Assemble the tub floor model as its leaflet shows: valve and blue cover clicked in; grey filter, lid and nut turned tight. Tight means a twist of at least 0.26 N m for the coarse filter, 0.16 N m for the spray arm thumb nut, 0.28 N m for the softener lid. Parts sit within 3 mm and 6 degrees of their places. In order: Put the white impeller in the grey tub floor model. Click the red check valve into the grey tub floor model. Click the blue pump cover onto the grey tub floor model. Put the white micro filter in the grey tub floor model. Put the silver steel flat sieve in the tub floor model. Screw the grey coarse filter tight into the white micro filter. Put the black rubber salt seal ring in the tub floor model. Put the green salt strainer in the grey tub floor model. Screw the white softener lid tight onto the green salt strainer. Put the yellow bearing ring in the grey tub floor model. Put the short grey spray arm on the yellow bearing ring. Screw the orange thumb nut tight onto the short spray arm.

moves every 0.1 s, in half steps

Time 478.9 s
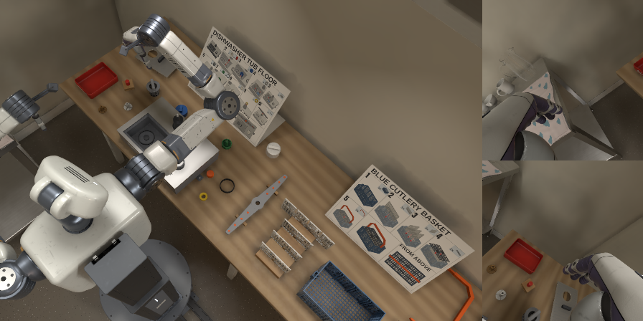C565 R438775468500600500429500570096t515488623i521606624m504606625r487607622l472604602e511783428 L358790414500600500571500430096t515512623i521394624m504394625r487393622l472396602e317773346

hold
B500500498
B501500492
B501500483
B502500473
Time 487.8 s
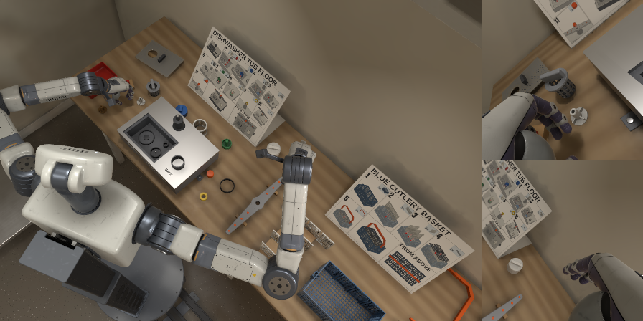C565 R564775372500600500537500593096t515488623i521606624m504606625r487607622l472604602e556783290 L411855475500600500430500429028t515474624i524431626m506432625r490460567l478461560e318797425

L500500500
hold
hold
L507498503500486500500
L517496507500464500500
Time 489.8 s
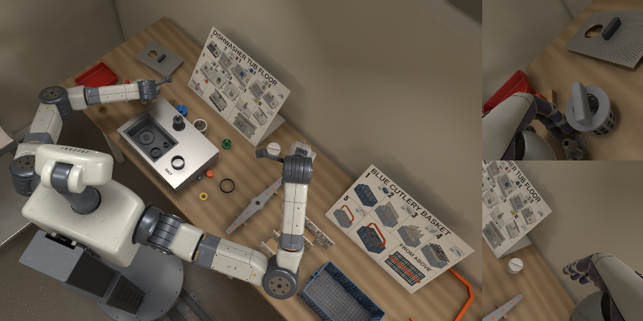C565 R565775372500600500537500593096t515488623i521606624m504606625r487607622l472604602e556783290 L430863485500600500558500419028t515474624i524431626m506432625r490460567l478461560e365811440

hold
hold
hold
Lt500498500i500502500m500501500
Lt500494500i500505500m500504500
Li500505500m500504500
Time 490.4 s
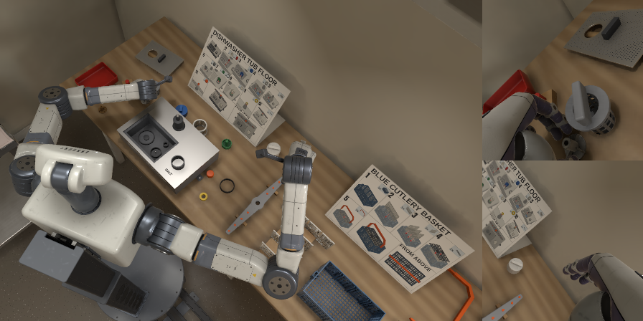C565 R564775372500600500537500593096t515488623i521606624m504606625r487607622l472604602e556783290 L430863485500600500558500419024t515472625i524434626m506433625r490460567l478461560e364811440

Lt500495500i500506500m500504500
Lt500495500i500506500m500504500
Lt500496500i500506500m500504500
Lt500495500i500506500m500504500
Lt500495500i500506500m500504500
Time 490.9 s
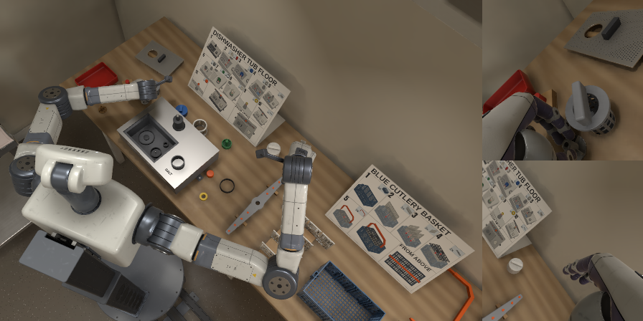C565 R564775372500600500537500593096t515488623i521606624m504606625r487607622l472604602e556783290 L430863485500600500558500419009t515465625i524442626m506440625r490460567l478461560e364811440

Lt500500499i500501499m500505500
Lt500501499m500505500
Lt500498499i499502499m501500500
Lt501491498i499505499m500500499r500500499l501500499
Lt501486496i499507498m500502498r500500497l501500497
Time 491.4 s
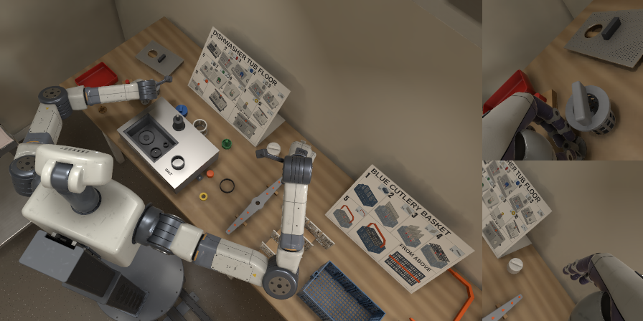C565 R564775372500600500537500593096t515488623i521606624m504606625r487607622l472604602e556783290 L430863485500600500558500419006t515465624i524444626m507442625r490460566l479461560e364811440

Lt501488497i499507498m499504498
Lr500500497l501500497
L500480500i498507498m500505498r500500497
L500448500t502489497r500500497l501500498
L501412496r500500497l500500498
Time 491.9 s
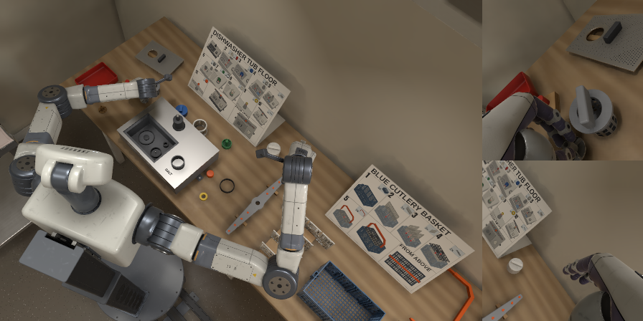C565 R564775372500600500537500593096t515488623i521606624m504606625r487607622l472604602e556783290 L430859485500600500558500419004t514463624i524445626m506443625r490460562l479461555e364809441

L504388485500502500500t503489496i498507497r500500497l500500498e496444515
L513396455500508500500l500500498e493422517
L523426415500516500500t503487496i498508497m499505498r500499497l500499498e498412516
L532464382498520500500t503486495i498509497m499506497e502418512
L534486367498522500500l500499499e522418509
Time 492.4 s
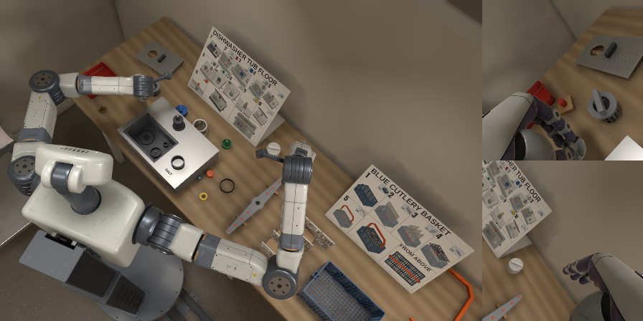C565 R564775372500600500537500593096t515488623i521606624m504606625r487607622l472604602e556783290 L434838470501600501550500414004t514463624i524445626m506443625r490459557l479460552e363792444

L536498365498522500500r499499499l500499499e537416504
L536502365498522500500e553412500
L538500365498524500500e572406493
L536502363498524500500r500498499l500499499e586404483
L533518373498522500500e597418475
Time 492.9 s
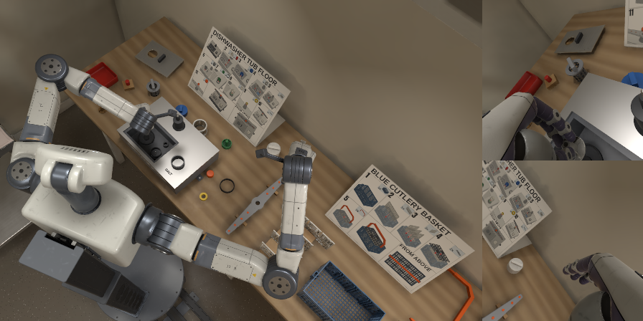C565 R564775372500600500537500593096t515488623i521606624m504606625r487607622l472604602e556783290 L443838436501600501532501405003t515462624i524445626m506443625r490458556l478459551e378769443

L528546392498516502500e592472482
L521564426496512501500e573520489
L510570462e540548500
L502552490i497510496m500505498e513546504
L500526498e503530504
